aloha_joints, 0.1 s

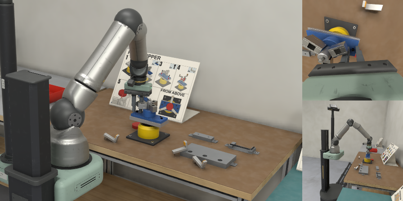R joints 21 36 37 103 -28 51 11, 549 63 963, 0 0 -100, -32 95 0, 19. Torso joints 552. Base. Camera -1106 -1050 1691, 80 50 -32, 55 -84 4
[0.366, 0.633, 0.652, 1.795, -0.484, 0.883, 0.185, 0.17, 0.552, 0.000, 0.000, 0.000]

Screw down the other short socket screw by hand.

[0.438, 0.674, 0.759, 1.790, -0.571, 0.915, -0.220, 0.22, 0.552, 0.000, 0.000, 0.000]
